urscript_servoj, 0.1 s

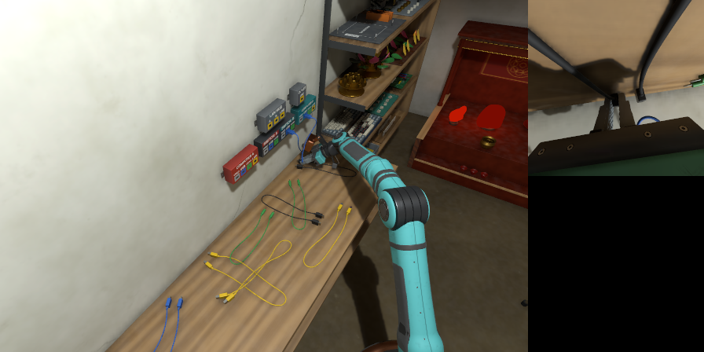R joints 41 36 75 59 60 -95, 918 -517 15, 71 37 -60, -46 89 0, 11. Camera 213 449 1037, 52 -51 -68, -73 -68 -6
servoj([0.7091, 0.6356, 1.3050, 1.0277, 1.0504, -1.6653])
rq_move(230)

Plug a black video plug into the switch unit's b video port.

servoj([0.7125, 0.6226, 1.3180, 1.0223, 1.0412, -1.6653])
rq_move(255)
